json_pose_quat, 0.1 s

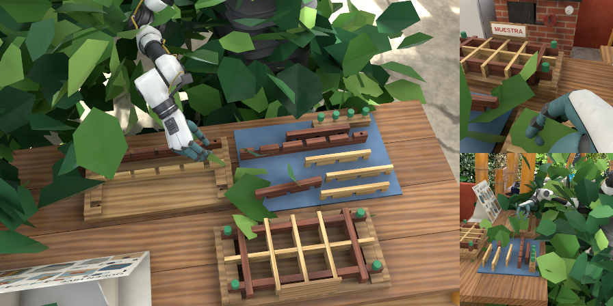R 540 -376 117, 16 56 -81, 97 -25 2, 22, tips 15 28 124, 23 65 126, 7 65 126, -10 40 66, -22 39 60. Base. Camera 1240 -499 1172, -53 14 -84, 31 95 -4
{"arm": {"position": [0.540, -0.376, 0.117], "rotation": [0.180, -0.749, -0.587, -0.250], "gripper": 0.022, "thumb": [0.015, 0.028, 0.124], "index": [0.023, 0.065, 0.126], "middle": [0.007, 0.065, 0.126], "ring": [-0.010, 0.040, 0.066], "little": [-0.022, 0.039, 0.060]}, "base": [0.000, 0.000, 0.000]}

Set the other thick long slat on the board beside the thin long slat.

{"arm": {"position": [0.543, -0.317, 0.118], "rotation": [0.209, -0.733, -0.586, -0.274], "index": [0.024, 0.066, 0.125], "little": [-0.021, 0.039, 0.060]}}
